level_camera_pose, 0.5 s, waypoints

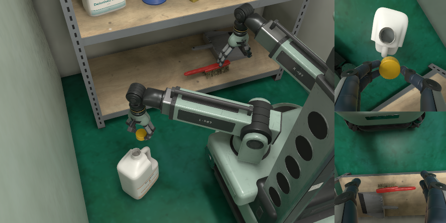R 299 1028 1119, 0 100 0, -95 0 -32, 126, tips 0 -75 146, 12 74 147, -12 74 147. L -118 1114 771, 0 100 1, -90 0 43, 40, tips 0 29 145, 12 -28 147, -12 -28 147. Camera 1424, -1 78 62, 100 1 0
R575757530500600500405500468126t500500500i500500500m500500500 L470779443500600501410500543040t500500500i500500500m500500500

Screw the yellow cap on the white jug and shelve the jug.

L469773430500600500406500533024t500490497i500508498m500508498
